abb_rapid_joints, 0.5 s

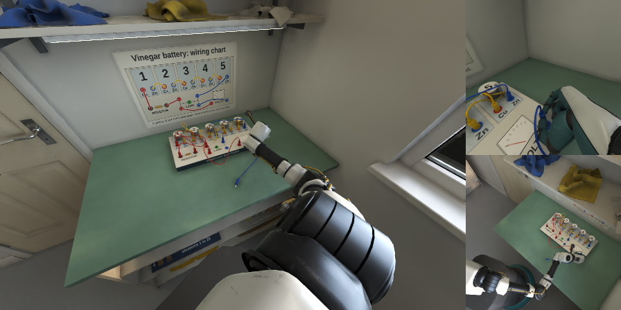R joints 6 49 81 6 -61 113, 470 -652 918, 57 -5 -82, -9 -100 0, 2, tips 17 34 107, 19 57 108, 6 45 63, -11 43 56, -22 42 51. Torso joints 380. Base. Head -45 45. Camera 58 -64 1483, 49 -50 -72, -71 -71 1
MoveAbsJ [5.7,48.9,81.3,6.0,-61.0,112.5], vmax, fine, tool0;
g_MoveTo 2.0;
Set_thumb [17.2,33.9,106.6];
Set_index [19.4,57.2,108.1];
Set_middle [6.3,44.7,62.8];
Set_ring [-10.5,43.1,55.9];
Set_little [-22.5,41.8,50.6];
Set_torso [379.7];
Set_base [0.0,0.0,0.0];
Set_head [-44.9,45.0];

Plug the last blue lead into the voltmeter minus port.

MoveAbsJ [6.4,48.3,80.1,5.4,-60.2,112.1], vmax, fine, tool0;
g_MoveTo 0.0;
Set_thumb [18.3,39.4,104.1];
Set_index [19.4,52.7,105.6];
Set_middle [6.3,44.8,63.2];
Set_ring [-10.7,43.3,56.3];
Set_little [-21.3,41.8,50.9];
Set_base [0.2,0.2,0.0];
